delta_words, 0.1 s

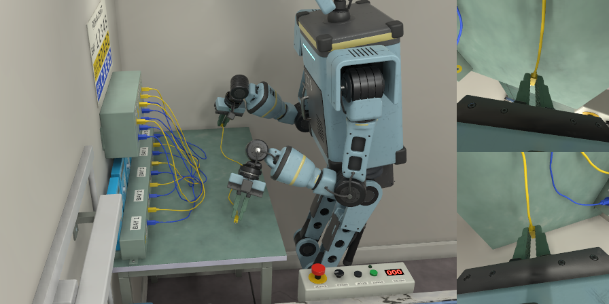R -41 881 1979, -34 86 38, -93 -25 -26, 11. L 11 935 1400, -30 83 -46, 95 27 -13, 11. Base. Camera 982, -1 46 89, 100 2 0

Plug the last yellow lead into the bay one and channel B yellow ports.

R left 13 up 37 near 50 tipnear 1 ccw 10 tipleft 4 close 11 L left 13 up 14 near 11 tipnear 2 cw 7 tipleft 1 close 11
